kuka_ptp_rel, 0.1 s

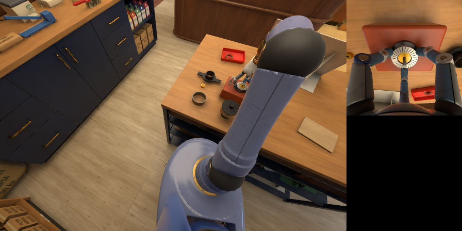R joints 5 27 -18 91 9 63 -62, 521 -151 97, 0 0 -100, 80 60 0, 54, tips 0 -35 146, 32 17 146, -29 17 146. Torso joints 462. Base. Head 8 62. Camera 4 160 627, 47 6 -88, 14 -99 0

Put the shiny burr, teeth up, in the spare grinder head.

PTP_REL {A1 -0.08, A2 -0.12, A3 0.00, A4 -0.07, A5 -0.06, A6 0.17, A7 0.11}
GRIP(56.1)
SET_thumb({thumb_x 0.0, thumb_y -1.8, thumb_z 0.1})
SET_middle({middle_x -1.4, middle_y 0.2, middle_z 0.2})
